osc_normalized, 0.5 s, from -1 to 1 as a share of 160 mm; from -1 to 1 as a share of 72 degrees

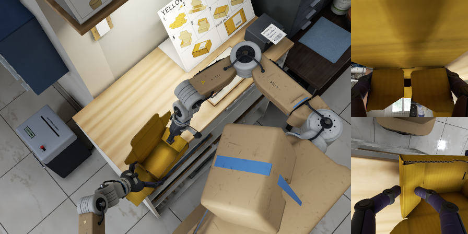R 404 -57 57, 10 20 -98, -12 97 19, 21, tips 0 -22 146, 0 16 146. L 389 83 13, 3 -79 -62, 100 3 0, 102, tips 0 59 146, 0 -59 146. Base. Camera -8 224 1347, 33 -24 -91, -69 -72 -6

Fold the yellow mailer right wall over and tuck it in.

[-0.003, 0.007, -0.084, -0.164, -0.021, -0.006, 1.00, 0.000, 0.047, -0.014, 0.000, -0.046, -0.017, 0.000, 0.002, 0.000, 0.000, 0.000, 0.000, -0.38, 0.000, 0.000, 0.000, 0.000, 0.000, 0.000, 0.000, 0.000, 0.000]
